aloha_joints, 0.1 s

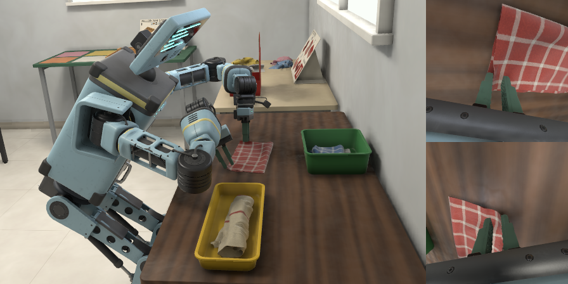R joints 109 31 -72 135 61 -109 173, 436 -103 27, 41 1 -91, -90 -18 -40, 16. L joints 131 45 -94 113 100 -75 60, 486 139 25, 0 -25 -97, -11 -96 25, 16. Torso joints 273. Base. Camera 592 -1517 645, -13 93 -35, 99 12 -6
[2.293, 0.779, -1.647, 1.966, 1.740, -1.307, 1.056, 0.14, 1.898, 0.543, -1.259, 2.350, 1.063, -1.901, 3.011, 0.14, 0.273, 0.000, 0.000, 0.000]

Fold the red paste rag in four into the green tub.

[2.296, 0.792, -1.644, 1.966, 1.746, -1.313, 1.043, 0.22, 1.872, 0.535, -1.232, 2.363, 1.056, -1.931, 3.010, 0.19, 0.273, 0.000, 0.000, 0.000]
